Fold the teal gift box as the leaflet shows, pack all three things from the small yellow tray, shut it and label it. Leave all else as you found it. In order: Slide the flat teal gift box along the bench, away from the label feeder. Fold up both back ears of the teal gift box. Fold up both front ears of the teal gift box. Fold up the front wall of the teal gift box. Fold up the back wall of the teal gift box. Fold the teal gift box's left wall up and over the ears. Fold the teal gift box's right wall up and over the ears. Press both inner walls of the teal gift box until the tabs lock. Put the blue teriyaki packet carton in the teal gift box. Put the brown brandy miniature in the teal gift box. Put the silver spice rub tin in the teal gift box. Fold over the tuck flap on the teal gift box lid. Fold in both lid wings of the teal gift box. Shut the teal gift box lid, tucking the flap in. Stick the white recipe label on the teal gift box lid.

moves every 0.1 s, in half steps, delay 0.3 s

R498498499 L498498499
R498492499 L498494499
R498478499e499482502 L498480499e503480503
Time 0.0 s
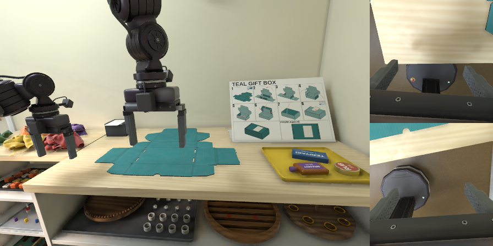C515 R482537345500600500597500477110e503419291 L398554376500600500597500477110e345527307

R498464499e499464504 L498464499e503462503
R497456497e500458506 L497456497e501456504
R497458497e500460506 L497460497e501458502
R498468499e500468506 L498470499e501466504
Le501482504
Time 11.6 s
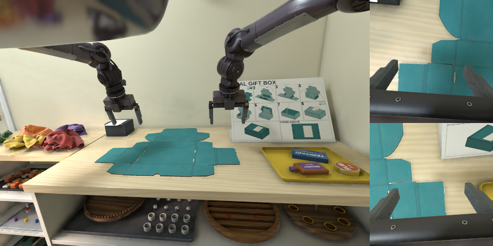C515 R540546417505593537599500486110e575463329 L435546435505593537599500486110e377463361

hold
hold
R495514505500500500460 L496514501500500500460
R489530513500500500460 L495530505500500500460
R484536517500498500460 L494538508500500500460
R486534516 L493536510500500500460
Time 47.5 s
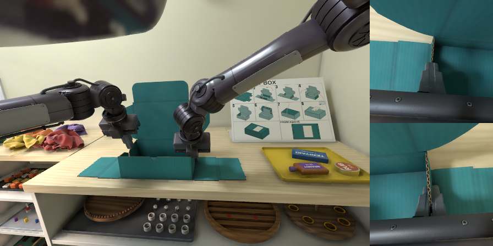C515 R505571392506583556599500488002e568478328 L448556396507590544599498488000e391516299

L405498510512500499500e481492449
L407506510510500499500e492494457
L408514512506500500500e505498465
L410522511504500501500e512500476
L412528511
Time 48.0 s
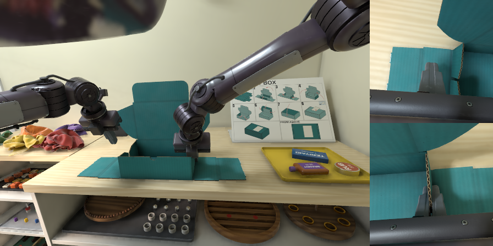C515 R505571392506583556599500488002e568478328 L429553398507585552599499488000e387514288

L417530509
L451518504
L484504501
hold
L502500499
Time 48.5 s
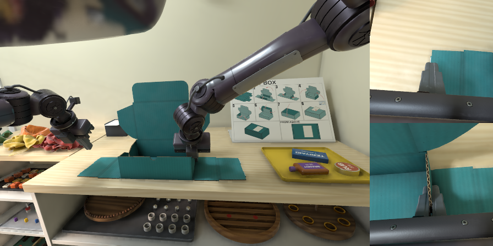C515 R505571392507582556599500488002e568478328 L406559401507584554599500488000e389514284

L502502499
L500514500
L499528498
L499532498
L499532498
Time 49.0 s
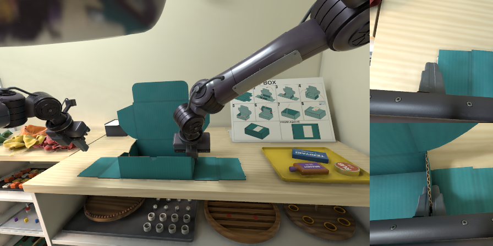C515 R505571392507582556599500488002e568478328 L405560401507584554599500488000e389514284

L500532500
L500532500
L504526499
L507522496
L515512496
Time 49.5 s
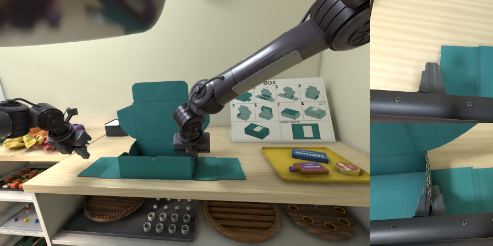C515 R505571393507582557599500488002e568478328 L405568401507584554599500488000e387514284

L520500496
L516488499500500492500
L511478501499500482500
L511472501496500472500
L513472501495500466500
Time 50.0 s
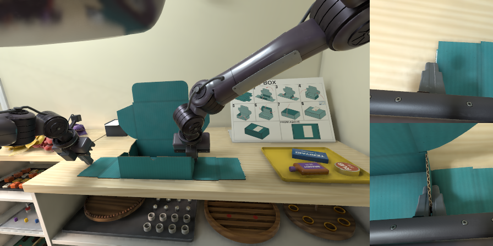C515 R505571393507582557599500488002e568478328 L407573401507584554599500488000e387514284

L515470500496500464500
L516466499496502464500
L520464498496502464500
L526464497496500464500
L536470494496500464500e494500523
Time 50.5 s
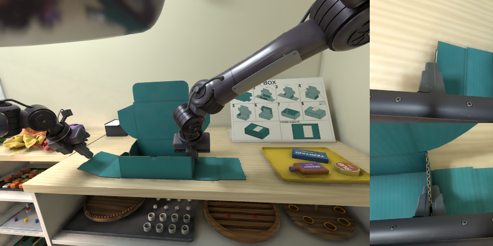C515 R505571393507582557599500487002e568478328 L409565401530581551595472489000e397517290

L545480491497502468500e486498510
L545506489498502478500
L539530491
L537550490497502497500
L530550496
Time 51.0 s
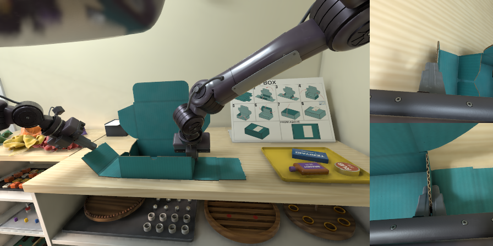C515 R505571393507582557599500487002e568478328 L415558400552570549583445490000e396517294

L529550494
L522536496
L519504495
L524474495
L532456495
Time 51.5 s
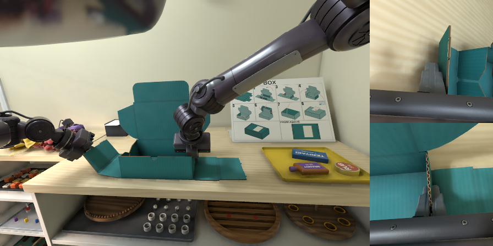C515 R505571393507582557599500488002e568478328 L424570399555568548581442490000e400518292

L540454495
L548458495
L546464495
L532478495
hold
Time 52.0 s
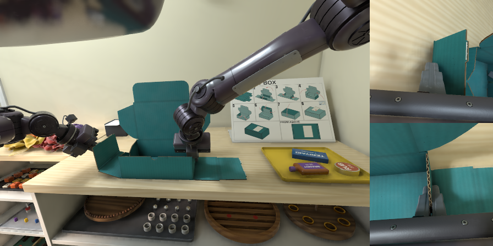C515 R505571393507582557599500488002e568478328 L429562398555569548581442491000e403518290

hold
hold
L502506499499500498540
L501510502499500498540
L499510502500500500540
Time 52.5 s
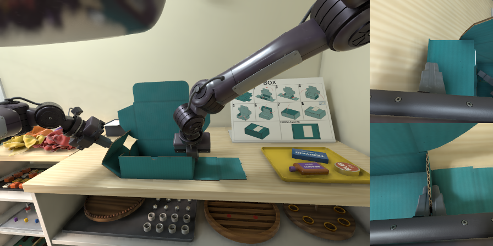C515 R505571393507582557599500488002e568478328 L434558398555568548581442490000e404518290

L499510504500502500540
L501510504500502500540
R496510495 L504508501500500500531
L515502500
L527498499
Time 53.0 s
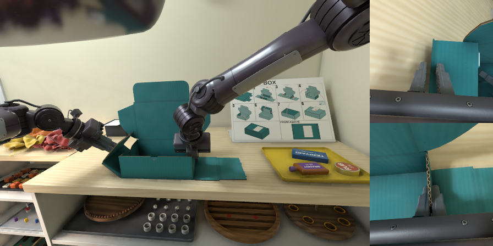C515 R505571393508582557599500487002e568478328 L433560398556568548580441490030e404518291

L537494498
L541492497499500502500
L541492497
L540492495
L542492494e526500490
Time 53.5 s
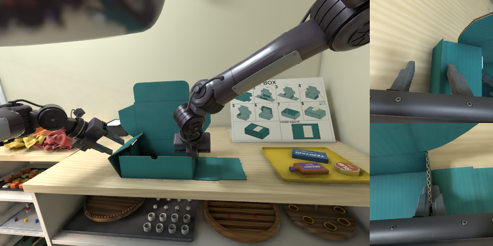C515 R505571393508582557599500487002e568478328 L437558398556567548580440490054e405518290

L546494493
L548496493
L541498492501500504500
L529502494502500516500
L513506496504500528500
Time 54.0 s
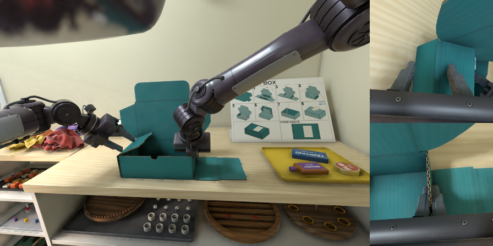C515 R505571393508582557599500487002e568478328 L449556397556568548580441490054e412518287

L508506498505500532500
L508506498503500532500
L508506498504502534500
L508508498504502534500
L508514498503500532500
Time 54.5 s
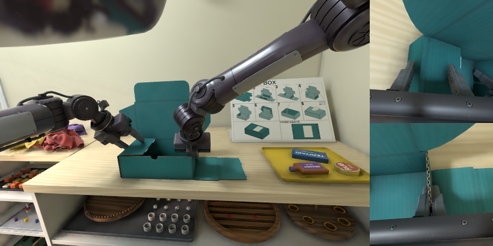C515 R505571393507582557599500487002e568478328 L454557396541576550591459489054e407517284

L507516496503502532500
L507520496503502532500
L505524496504500528500
L503532497501502516500
L501542498
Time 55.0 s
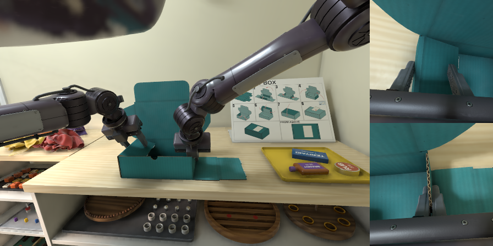C515 R505571393507582557599500487002e568478328 L455558396515583553599490488055e388515300

L501548498
L501544496499500498500
L501530498
hold
hold
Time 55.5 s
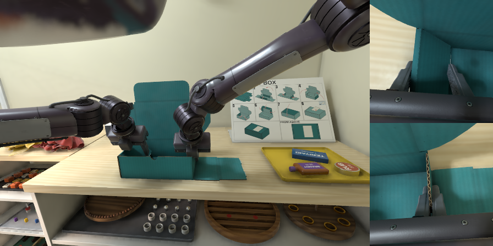C515 R505571393507582556599500487002e568478328 L455566396507584554599500487055e386514306

hold
L500502500500500500494
L498500499
L490500501
L480500502
L474498503502500499494
L472498504502500499494
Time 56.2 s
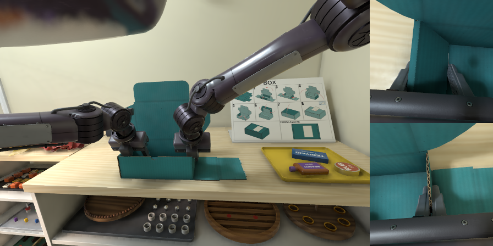C515 R505571393507582557599500488002e568478328 L455569396506584554599500487055e386514305

L480496504502500499494
L490496503502500499494
L496496501502500499494
L498498501500500500494
L498498501500500500494
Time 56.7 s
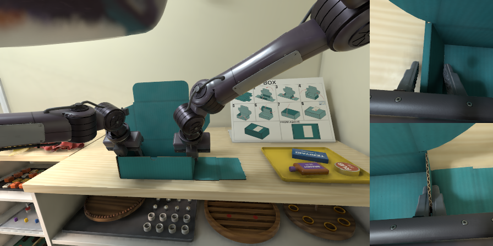C515 R505571393507582557599500488002e568478328 L450569396507584554599500487041e384514302

L498498501500500500494
L498498499500500500494
R499500498500500500500 L499500498500500500494
L499500498500500500494
R500500500 L499500498500500500494
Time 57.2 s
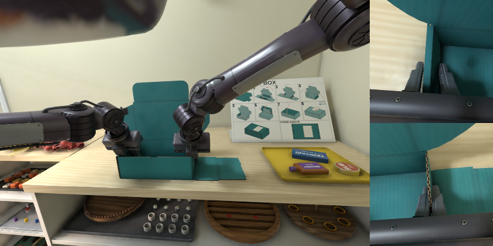C515 R505571393507582557599500488002e568478328 L450569397507584554599500487026e384514302

hold
L503498497500500500495
L503498497500500500493
L505500496500502500495
L506498498502502499495
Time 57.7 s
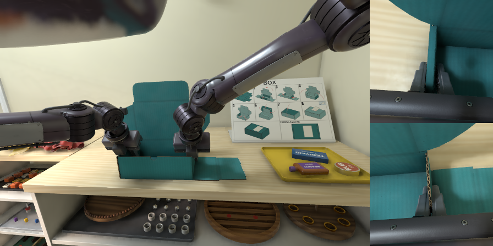C515 R505571393507582557599500488002e568478327 L449569397507584554599500487011e384514302

hold
hold
L505506496502502499508
L505514496
L507522494
L507528494
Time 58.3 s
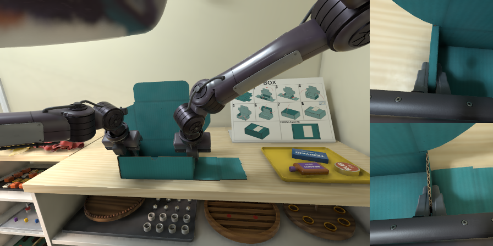C515 R505571393507582557599500488002e568478327 L449569397506584554599500488008e384513302

L507528494
hold
hold
hold
hold
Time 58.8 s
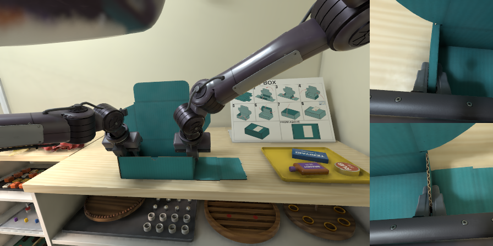C515 R505571393507582557599500488002e568478328 L450570397506584555599500488009e384513303

R496500499500498500520 L507522494500502500490
L507520494
L507516494
R498494499 L507514494
R502460491498500501500
R508424485496502501500
